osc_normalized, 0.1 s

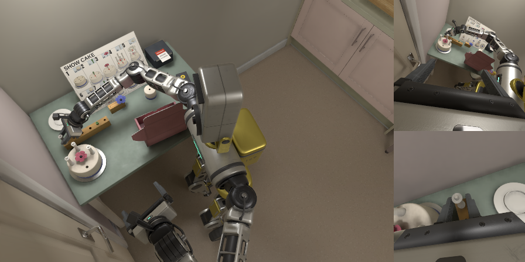R 626 -395 84, 70 8 -70, 13 -99 1, 30. L 347 139 496, 17 -80 -57, -92 -33 19, 110. Base. Camera 293 392 1360, -18 -41 -89, -93 38 2

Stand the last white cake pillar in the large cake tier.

[0.000, -0.001, 0.004, 0.014, 0.001, 0.000, 0.53, 0.000, 0.000, 0.000, 0.000, 0.000, 0.000, -1.00, 0.000, 0.000, 0.000]
